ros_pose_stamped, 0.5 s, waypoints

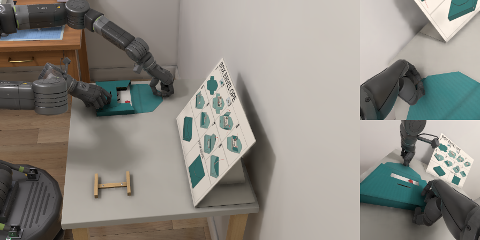R 481 32 17, 32 12 -94, 94 -17 29, 21, tips 16 22 106, 17 72 107, 6 43 74, -10 40 66, -22 39 60. L 716 119 -1, -1 -5 -100, -99 12 0, 0, tips 18 -37 106, 19 -51 108, 6 -45 63, -10 -41 57, -22 -41 51. Base. Camera 704 -1261 1042, 5 76 -64, 100 -3 4
right_pose: {position: {x: 0.4807, y: 0.0324, z: 0.0165}, orientation: {x: 0.746, y: 0.643, z: 0.161, w: 0.059}}
right_gripper: {position: 0.0211}
right_thumb: {thumb_x: 0.0164, thumb_y: 0.0216, thumb_z: 0.1064}
right_index: {index_x: 0.0166, index_y: 0.0721, index_z: 0.1074}
right_middle: {middle_x: 0.0065, middle_y: 0.0433, middle_z: 0.0741}
right_ring: {ring_x: -0.0100, ring_y: 0.0397, ring_z: 0.0657}
right_little: {little_x: -0.0216, little_y: 0.0389, little_z: 0.0596}
left_pose: {position: {x: 0.7164, y: 0.1192, z: -0.0012}, orientation: {x: 0.662, y: -0.749, z: 0.014, w: 0.019}}
left_gripper: {position: 0.0000}
left_thumb: {thumb_x: 0.0179, thumb_y: -0.0372, thumb_z: 0.1062}
left_index: {index_x: 0.0194, index_y: -0.0510, index_z: 0.1076}
left_middle: {middle_x: 0.0065, middle_y: -0.0450, middle_z: 0.0633}
left_ring: {ring_x: -0.0098, ring_y: -0.0414, ring_z: 0.0569}
left_little: {little_x: -0.0217, little_y: -0.0410, little_z: 0.0514}
base: {forward: 0.0000, left: 0.0000, turn_left: 0.000}

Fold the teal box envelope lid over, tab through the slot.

right_pose: {position: {x: 0.4805, y: 0.0323, z: 0.0145}, orientation: {x: 0.747, y: 0.643, z: 0.159, w: 0.058}}
right_gripper: {position: 0.0217}
right_thumb: {thumb_x: 0.0163, thumb_y: 0.0215, thumb_z: 0.1064}
right_index: {index_x: 0.0156, index_y: 0.0730, index_z: 0.1093}
right_middle: {middle_x: 0.0065, middle_y: 0.0439, middle_z: 0.0740}
right_ring: {ring_x: -0.0101, ring_y: 0.0400, ring_z: 0.0654}
right_little: {little_x: -0.0212, little_y: 0.0390, little_z: 0.0594}
left_pose: {position: {x: 0.7127, y: 0.1187, z: 0.0213}, orientation: {x: 0.660, y: -0.747, z: 0.060, w: -0.051}}
left_gripper: {position: 0.0003}
left_thumb: {thumb_x: 0.0198, thumb_y: -0.0523, thumb_z: 0.0969}
left_index: {index_x: 0.0224, index_y: -0.0360, index_z: 0.0966}
left_middle: {middle_x: 0.0065, middle_y: -0.0452, middle_z: 0.0624}
left_ring: {ring_x: -0.0108, ring_y: -0.0428, ring_z: 0.0556}
left_little: {little_x: -0.0217, little_y: -0.0420, little_z: 0.0513}
